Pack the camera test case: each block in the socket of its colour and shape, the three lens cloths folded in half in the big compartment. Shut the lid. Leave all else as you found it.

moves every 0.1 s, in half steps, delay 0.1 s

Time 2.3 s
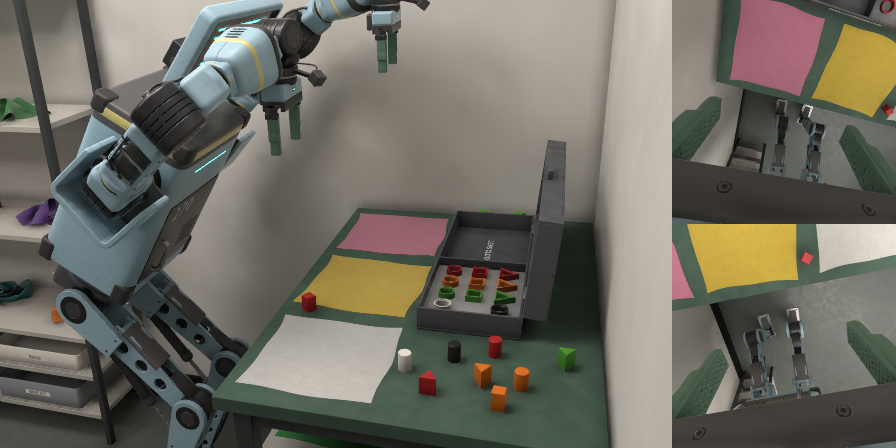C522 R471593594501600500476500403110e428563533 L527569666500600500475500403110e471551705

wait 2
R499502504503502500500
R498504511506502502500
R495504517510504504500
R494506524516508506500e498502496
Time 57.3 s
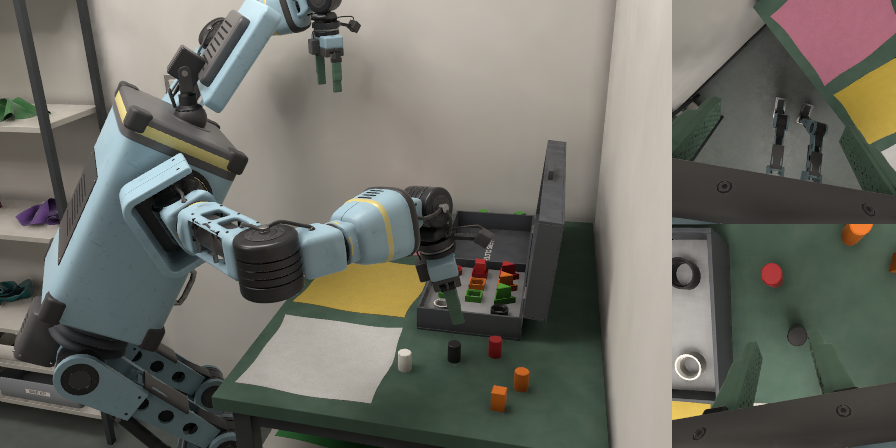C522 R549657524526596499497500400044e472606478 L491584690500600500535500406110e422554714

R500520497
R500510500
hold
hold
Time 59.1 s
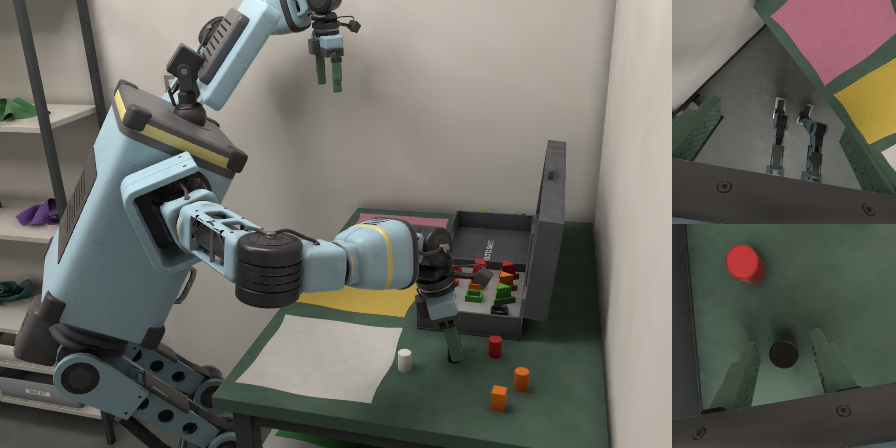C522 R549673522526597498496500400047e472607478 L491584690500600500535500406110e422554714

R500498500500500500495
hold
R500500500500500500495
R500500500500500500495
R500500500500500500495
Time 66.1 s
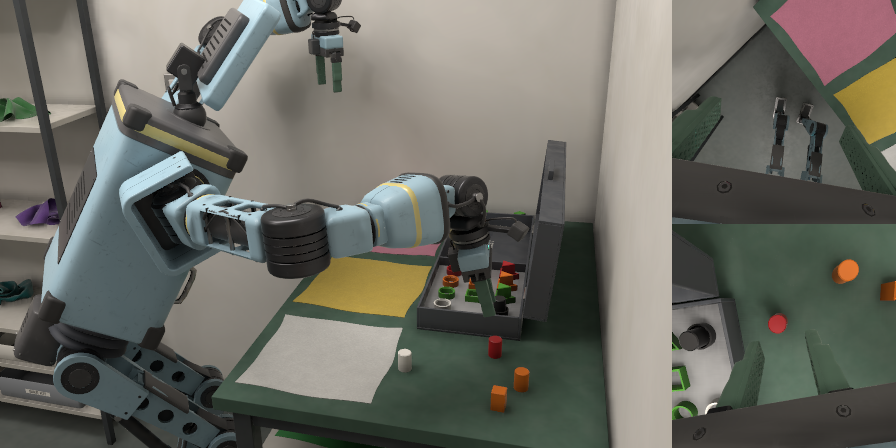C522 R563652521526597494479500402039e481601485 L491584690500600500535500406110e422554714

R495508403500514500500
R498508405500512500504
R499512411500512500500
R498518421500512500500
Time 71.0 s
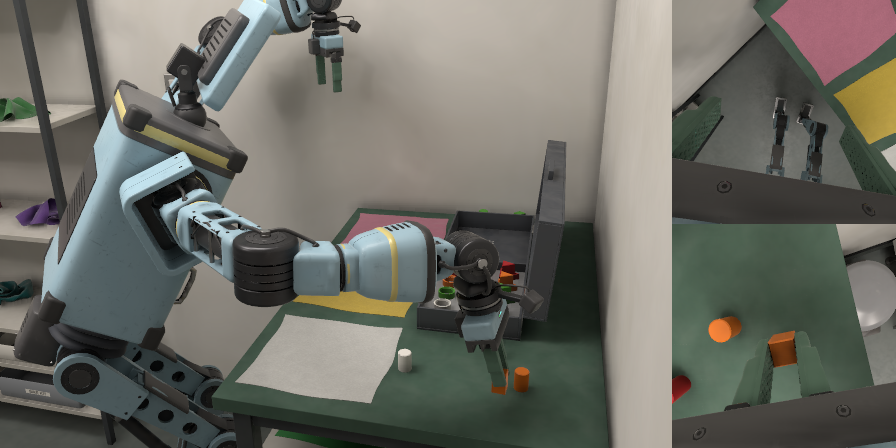C522 R561661487525596491464500407021e472606478 L491584690500600500535500406110e422554714

R500458567499498502500
R500474588
R501488599502498501500
R501494602503496500500e527482524
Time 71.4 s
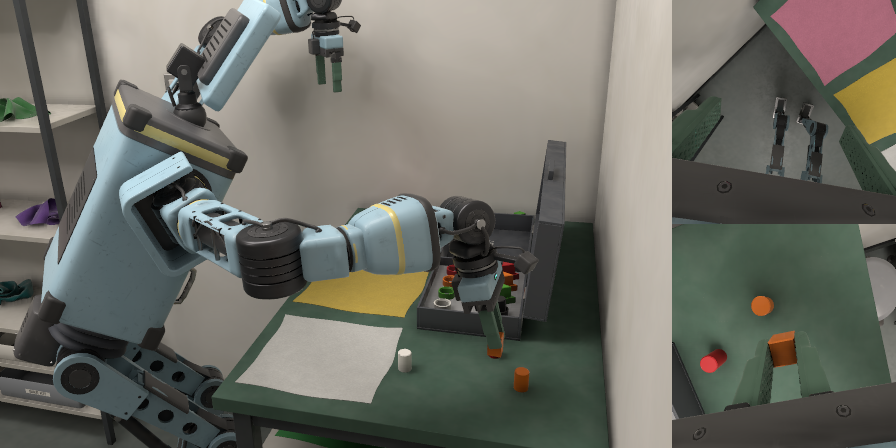C522 R561653500524596490465499406021e475604480 L491584690500600500535500406110e422554714

R498494602e532476528
R501492602500496500500
R504496602500496500500
R505498600
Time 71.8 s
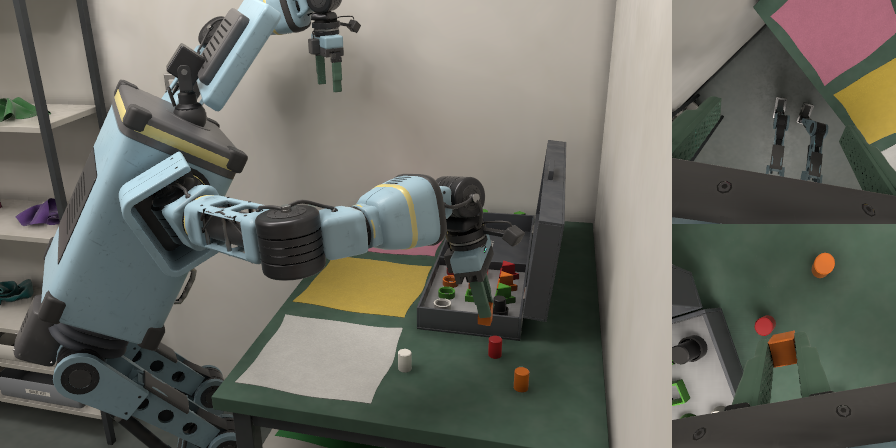C522 R561651522525596491467500406021e482599486 L491584690500600500535500406110e422554714

R506498599500498500500
R510498597500496500500
R512500596e540484557
R513502594501498498500e538482560
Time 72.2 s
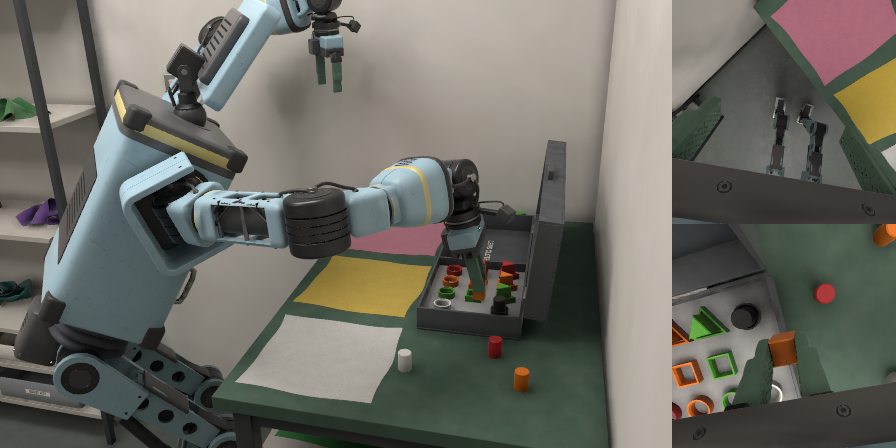C522 R563651547525596492469500405021e493596500 L491584690500600500535500406110e422554714

R515502595501496498500e538486566
R514502593e539492571
R516502591500498500500e533494572
R514508584e527498566
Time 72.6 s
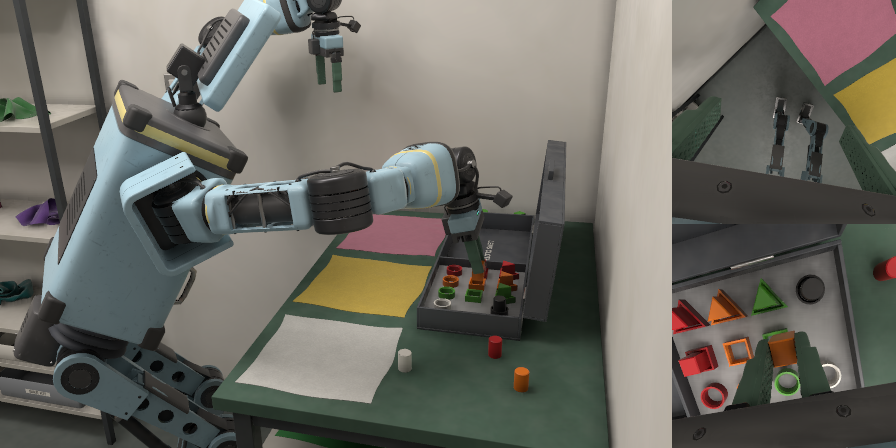C522 R566651567525596492471500404021e502593515 L491584690500600500535500406110e422554714

R510516570501498498500e522502557
R507526541501498498500
R502534515
R500532503
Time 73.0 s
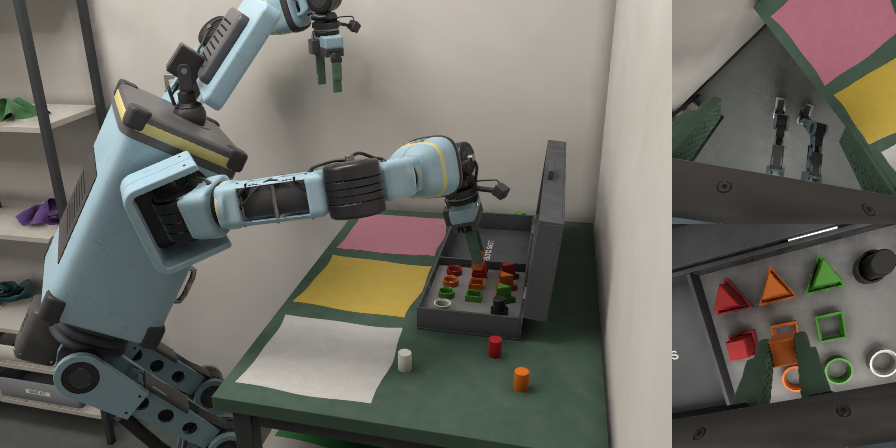C522 R568656580526596493472500404021e505595524 L491584690500600500535500406110e422553714

R500520500
R500510500
hold
R500500500
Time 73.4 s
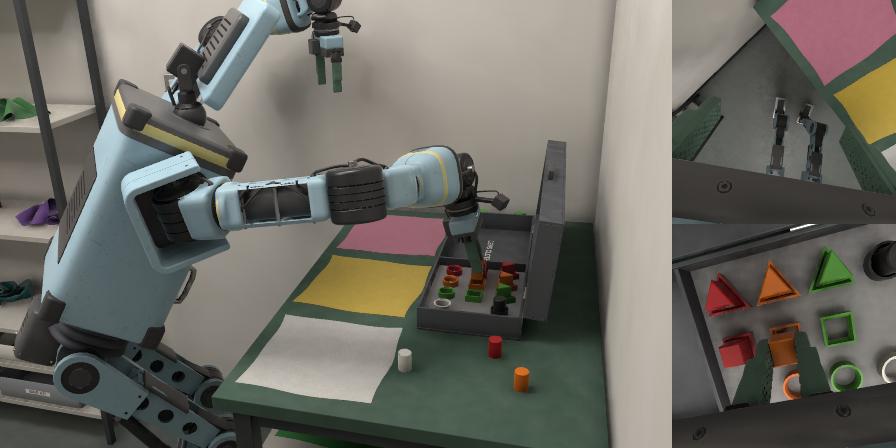C522 R568660580526596493472501404021e505596524 L491584690500600500535500406110e422553714

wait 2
R501502498
R500506497
R500510497
R501510498
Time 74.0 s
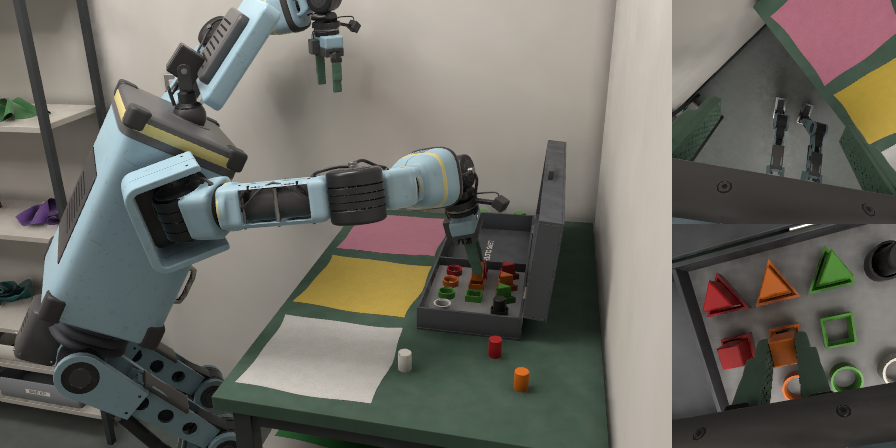C522 R568661580526596493472501404021e505597524 L491584690500600500535500406110e422553714

R500510500
R500512500
R498512499
R500512500
